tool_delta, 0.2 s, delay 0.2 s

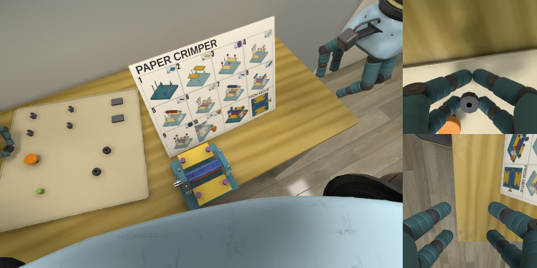R 274 296 275, 0 100 0, -45 0 89, 40, tips 19 -28 131, 19 28 131, -19 28 131, -19 -28 132. L -605 546 228, -9 100 0, -7 0 100, 0, tips 19 10 128, 19 -6 127, -19 -17 131, -19 16 130. Base. Head -13 63. Camera 602, 0 89 45, 100 0 0

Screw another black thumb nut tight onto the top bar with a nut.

R500500500500500500499i500500500m500500500r500500500 L387473465502500479500t500500500i500501499m500513496r500489496 B500500500
